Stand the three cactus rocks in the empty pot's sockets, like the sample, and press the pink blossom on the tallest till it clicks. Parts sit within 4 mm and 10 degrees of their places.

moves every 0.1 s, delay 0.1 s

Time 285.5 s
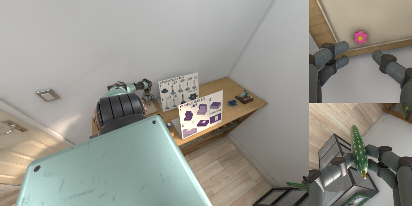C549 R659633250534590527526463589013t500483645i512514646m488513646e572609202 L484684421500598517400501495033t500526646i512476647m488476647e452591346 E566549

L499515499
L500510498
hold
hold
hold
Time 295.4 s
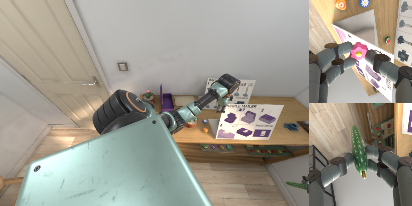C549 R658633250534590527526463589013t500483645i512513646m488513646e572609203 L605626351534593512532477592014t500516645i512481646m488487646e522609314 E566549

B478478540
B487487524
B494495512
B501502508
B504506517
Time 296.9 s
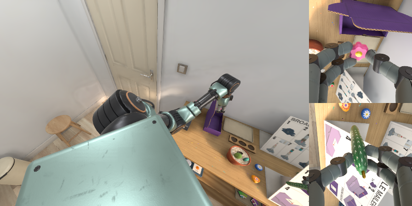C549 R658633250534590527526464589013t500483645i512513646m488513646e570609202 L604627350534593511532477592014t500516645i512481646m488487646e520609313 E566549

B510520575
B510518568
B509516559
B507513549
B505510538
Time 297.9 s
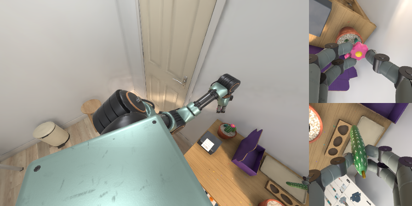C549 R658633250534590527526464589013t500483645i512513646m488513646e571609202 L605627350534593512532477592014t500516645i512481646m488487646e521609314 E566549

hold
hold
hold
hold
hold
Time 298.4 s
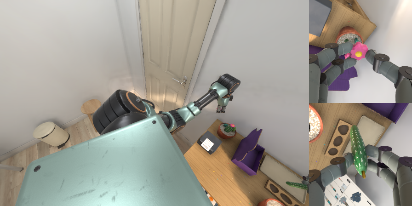C549 R658633250534590527526463589013t500483645i512513646m488513646e571609202 L605627351534593512532477592014t500516645i512481646m488487646e521609313 E566549

hold
E489500
E468501
E437502
Lt500480491i500517494 E405503
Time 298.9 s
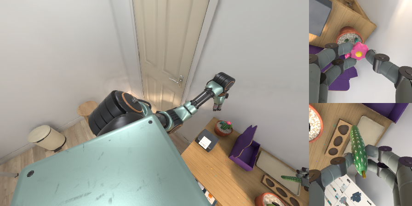C549 R655633266531590530517463592013t500483645i512513646m488513646e573609210 L592627361532593515523477595014t500516645i512481646m488487646e512609315 E560549

E376504
E354505
E339505
E334506
E336505
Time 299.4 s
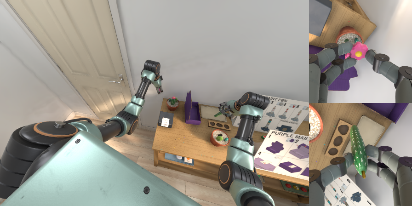C550 R589632361503590543451463579013t500483645i512513646m488513646e566609265 L479626389514593533453477585014t500515645i512481646m488487646e450608302 E518550

E350505
E372504
E400504
E434502
hold
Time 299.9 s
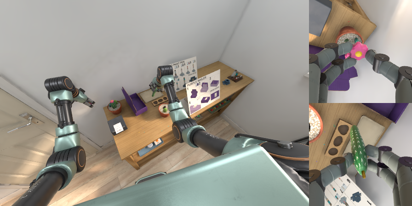C552 R490632389476590536413463534013t500483645i512513646m488513646e530608298 L385626345491593535411477540014t500515645i512481646m488487646e414608258 E481551

hold
hold
hold
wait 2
R502499499
R507502498499502498500
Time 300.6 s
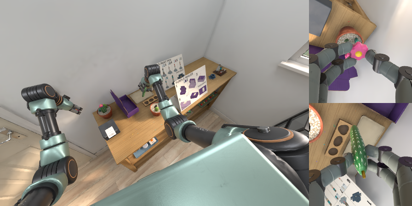C552 R481632389474590535412463529013t500483645i512513646m488513646e526608300 L379626339490593534409477535014t500515645i512481646m488487646e413608254 E478551

R515506496498505496500
R527513495497509493500
R537518494496513490500
R542521493495514488500
R539520492495513489500
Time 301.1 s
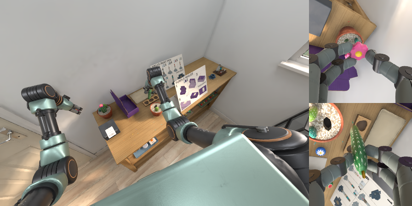C552 R495640387492594532414477545013t500483645i512513646m488513646e529611298 L379626339490593534409477535014t500515645i512481646m488487646e413608254 E478551

R526519493497509493500
R512517496
R503510498500501499500
hold
hold
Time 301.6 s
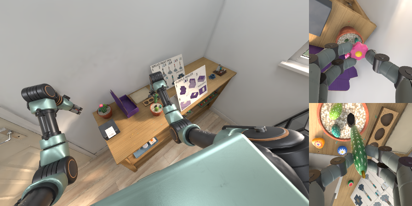C552 R502647385501596529417485553013t500483645i512513646m488513646e532613297 L379626339490593534409477535014t500515645i512481646m488487646e413608254 E478551

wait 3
R500498499
hold
R500498498
R500498498
hold
hold
R501502499499501500500
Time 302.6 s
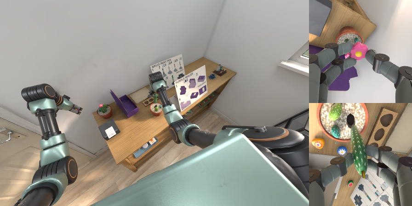C552 R502647385501596529417485553013t500483645i512513646m488513646e531612297 L379626339490593534409477535014t500515645i512481646m488487646e413608254 E478551

R502506498498502500500
R502513498
R501519498500501500500
R501522498
R501520499
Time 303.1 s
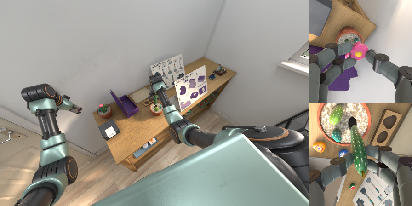C552 R502654385502596528418486555013t500483645i512513646m488513646e532613296 L379626339490593534409477535014t500515645i512481646m488487646e413608254 E478551

R501514499500500500500
R500509499
R500505498
hold
hold
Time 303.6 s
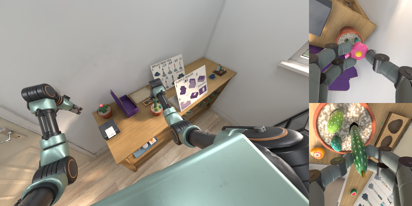C552 R502660385502596527418486555013t500483645i512513646m488513646e532614295 L379626339490593534409477535014t500515645i512481646m488487646e413608254 E478551

hold
R500499499500499500500
R500501498501497500500
R499502497501496499500
R500504497
R500504498
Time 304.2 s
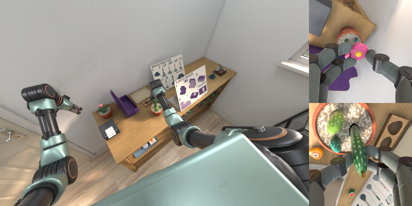C552 R502661384502596528416486552013t500483645i512513646m488513646e532614294 L379626339490593534409477535014t500515645i512481646m488487646e413608254 E478551

R501505499
R501504499
R501504499
R501504499
R501504499
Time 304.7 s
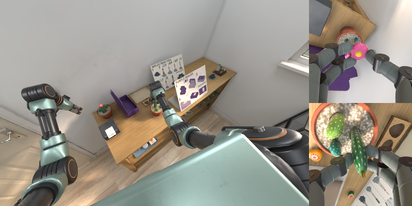C552 R502664384502596528415486552013t500483645i512513646m488513646e532614294 L379626339490593534409477535014t500515645i512481646m488487646e413608254 E478551

R501504499
R501504499
R500504499
R500501499
hold
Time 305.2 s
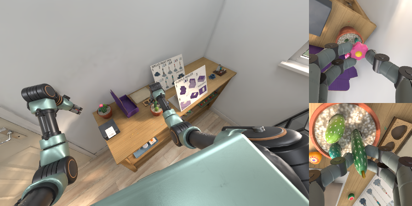C552 R502667384502596528416486552013t500483645i512513646m488513646e532614294 L379626339490593534409477535014t500515645i512481646m488487646e413608254 E478551

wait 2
Rt500525488i500478489m500480490
Rt500512496i500489496m500490496
Rt500499500i500500501m500500501
Rt500498500i500502500m500502500
R501500499t500498500i500503500m500503500
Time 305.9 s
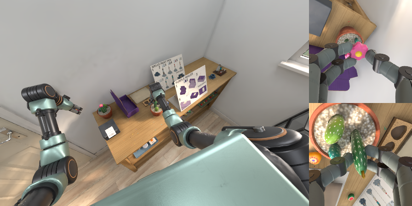C552 R502667384502596528416486552016t500481645i512514647m488514647e532614294 L379626339490593534409477535014t500515645i512481646m488487646e413608254 E478551

Rt500497499i500504499m500504499
Rt500496500i500506500m500507500
Rt500496500
Rt500499500
R501493498 Lt500479490i500516494
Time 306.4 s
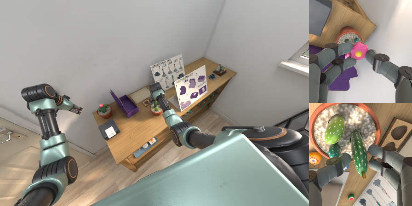C552 R502667384502596528416486552027t500477645i512520646m488521646e532614294 L379626339490593534409477535014t500515645i512481646m488487646e413608254 E478551

R501485498
R501471499
R501459499501499501500
R509453498504498503500
R521459493508497507500
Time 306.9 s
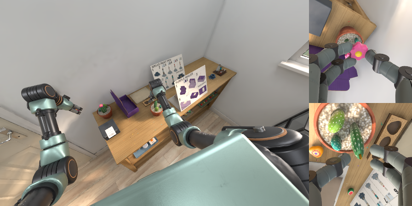C552 R502654384500595530415485551027t500477645i512521646m488522646e533615294 L379626339490593534409477535014t500515645i512481646m488487646e413608254 E478551

R524468491510496507500
R519476490509496505500
R510485493506498503500
hold
hold
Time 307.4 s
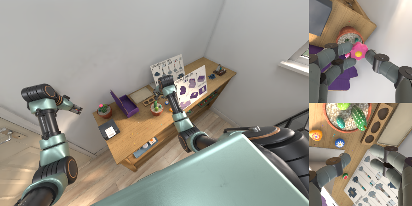C552 R510641381490590542415471543027t500477645i512521646m488522646e543620289 L379625339489593534409477535014t500515645i512481646m488487646e412608254 E478551

hold
hold
hold
hold
R502499498
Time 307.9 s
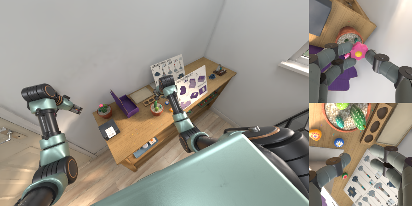C552 R510641381491590542415471543027t500477645i512521646m488522646e543620288 L379626339490593534409477535014t500515645i512481646m488487646e413608254 E478551

hold
hold
hold
hold
R501499499 B500499499
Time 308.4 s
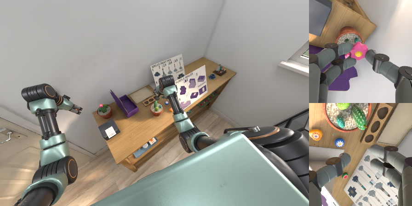C552 R510641381491590542415471544027t500477645i512521646m488522646e544620288 L379626339490593534409477535014t500515645i512481646m488487646e413608254 E478551

B501494490
B502484475
B503473458
B504464443
B504458433
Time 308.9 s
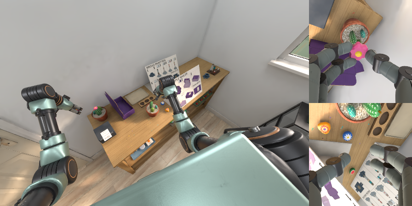C551 R512641382491590542415471543027t500477645i512521646m488522646e551620290 L380626340490593534409478535014t500515645i512481646m488487646e419608259 E478551

B504454428
B503453427
B503459434
B503466444
B503474457
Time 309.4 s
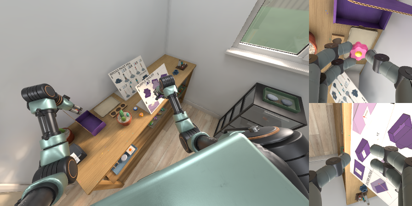C552 R510642380490590542415471544027t500477645i512521646m488522646e545620287 L378625338489594534409477535014t500515645i512481646m488487646e413608255 E478551

B502484473
hold
hold
hold
hold
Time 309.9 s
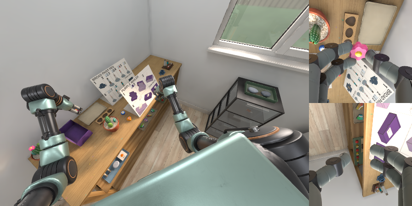C552 R510641381490590542415471543027t500477645i512521646m488522646e543620288 L378626339489593534409477535014t500515645i512481646m488487646e412608253 E478551

hold
hold
hold
hold
hold
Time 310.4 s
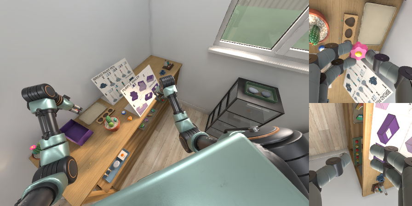C552 R510642381490590542415471544027t500477645i512521646m488522646e543620288 L379625339489593534409477535014t500515645i512481646m488487646e412608254 E478551

L507503501499503499500
L517508504498506499500
L530515510496511498500
L539519513495515497500
L546522514494517496500
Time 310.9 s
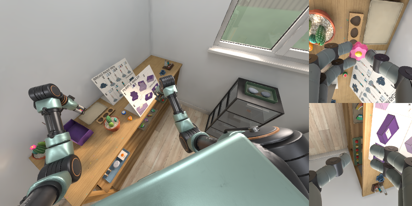C552 R510641381491590542415471543027t500477645i512521646m488522646e544620289 L387630342495595531413481546014t500515645i512481646m488487646e419608258 E478551

L547523512494517496500
L544523510494516496500
L538522507494513497500
L524521503496508499500
L510519500
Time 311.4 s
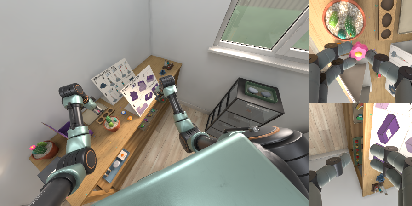C552 R510641381491590542415471544027t500477645i512521646m488522646e544620288 L409642347508598520428492569014t500515645i512481646m488487646e430606263 E478551

L501512498
hold
hold
hold
L500499499
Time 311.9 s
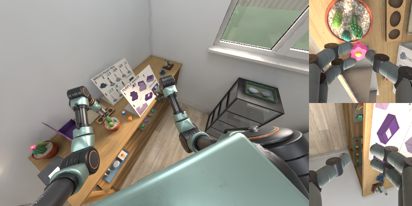C552 R510641381491590542415471543027t500477645i512521646m488522646e544620288 L410647347508598519429492570014t500515645i512481646m488487646e431607262 E478551

L500501499501501499500
L500503500
L500505499500501499500
L500505499500501499500
L500505499
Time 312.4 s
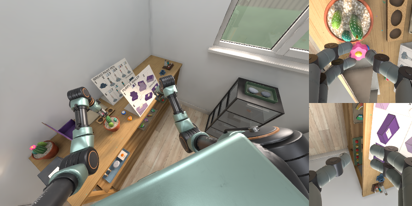C552 R510641381491590542415471543027t500477645i512521646m488522646e544620288 L410649348510598520430493571014t500515645i512481646m488487646e430607262 E478551

L500505498
L500505498
L500505498
L500505499
L500505499
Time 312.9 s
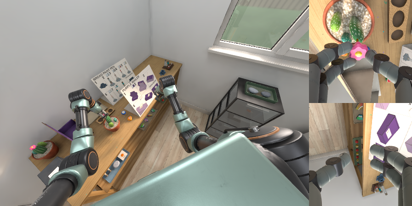C552 R510641381491590542415471543027t500477645i512521646m488522646e544620288 L410652348510597520430493571014t500515645i512481646m488487646e430608261 E478551

L500505499
L500505499
L500505498
L501504498
L501505499
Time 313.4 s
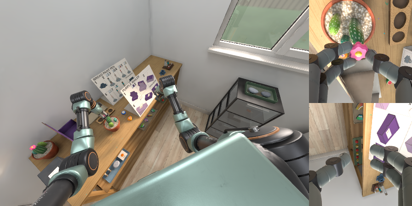C552 R510641381491590542415471544027t500477645i512521646m488522646e544620288 L410655348510597520430493571014t500515645i512481646m488487646e430608261 E478551

L500505499
L500504499i500515495m500513495
L500504499
hold
hold
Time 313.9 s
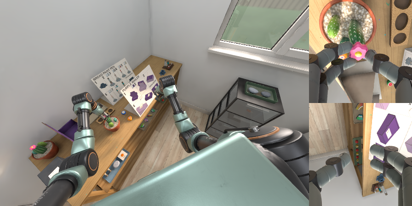C552 R510641381491590542415471543027t500477645i512521646m488522646e544620289 L410657348510597520430493571014t500515645i512481646m488487646e430608261 E478551

L500499499t500476487i500519493m500517493
hold
hold
hold
hold
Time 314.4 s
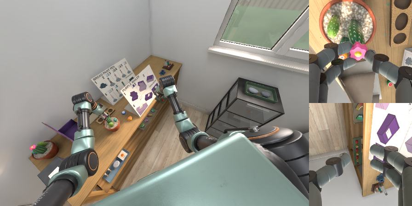C552 R510641381491590542415471544027t500477645i512521646m488522646e544620288 L410657348510597520430493571014t500514645i512481646m488487646e430608261 E478551

hold
L500500498
L500503498
L500505498
L501507498t500474486i500522491m500519491
L500508498t500473485i500523491m500520490
L500508498
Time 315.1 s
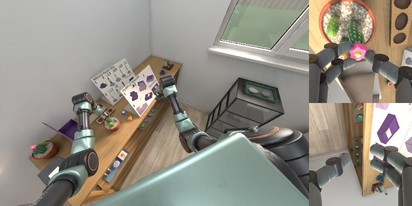C552 R510641381490590542415471543027t500477645i512521646m488522646e543620289 L409658349510597521430492571013t500514644i512481646m488487646e429608262 E478551

L500508498m500519491
hold
hold
L500500499t500485493i500513496m500511496
L500500498t500499500i500502500m500501500
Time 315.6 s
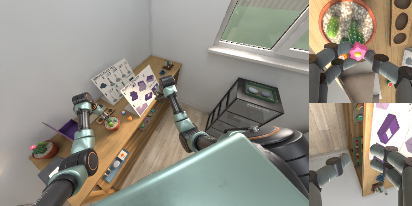C552 R510642382490590542415471543027t500477645i512521646m488522646e543620289 L409658348510597520430493571014t500514644i512481646m488487646e429608262 E478551

Lt500501500i500499500m500499500
Lt500502500i500498500m500498500
Lt500503500i500497500m500497500
Lt500508500i500493500m500491500
Lt500509500i500492500m500489500
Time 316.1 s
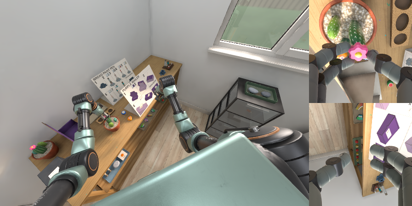C552 R510641381491590542415471543027t500477645i512521646m488522646e544620289 L410658348510597520430493571023t500520645i512477646m488482647e430608261 E478551

Li500496500m500492500
Lt500503500i500501500m500497500
L500497499i500503500
L500489499
L500479499t500505500i500496500m500495500
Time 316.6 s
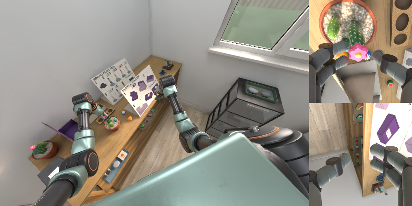C552 R510641381491590542415471543027t500477645i512521646m488522646e544620288 L410657348510597520430493571034t500526645i512474646m488475647e430608261 E478551

L499465499502500501500
L497455500505500501500m500495500
L494450502510500503500
L491452504513500504500
L492463503512500504500
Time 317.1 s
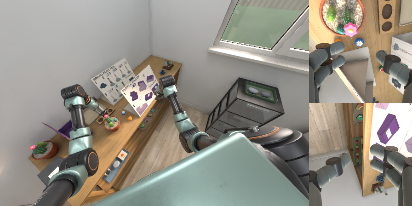C552 R510641381491590542415471544027t500477645i512521646m488522646e544620288 L407635349506595532430481569044t500531645i512470646m488470647e430608260 E478551

L495475502509500503500
L498487501505500502500
hold
hold
hold
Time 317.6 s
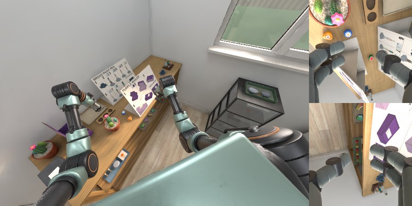C552 R510642381491590542415471544027t500477645i512521646m488522646e544620288 L406629351504592540431474567044t500531645i512470646m488470647e430609260 E478551

hold
L501499498
hold
hold
hold
hold
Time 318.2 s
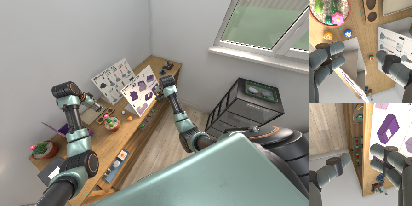C552 R510641381491590542415471543027t500477645i512521646m488522646e544620288 L406629350504592540431474567044t500531645i512470646m488470647e430609260 E478551

hold
hold
hold
hold
hold
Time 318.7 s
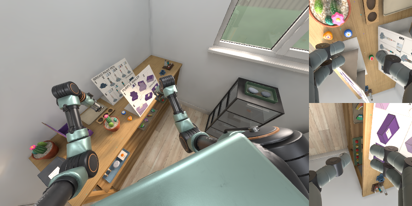C552 R510641381491590542415471544027t500477645i512521646m488522646e544620288 L406629350504592540431474567044t500531645i512470646m488470647e430609260 E478551

done
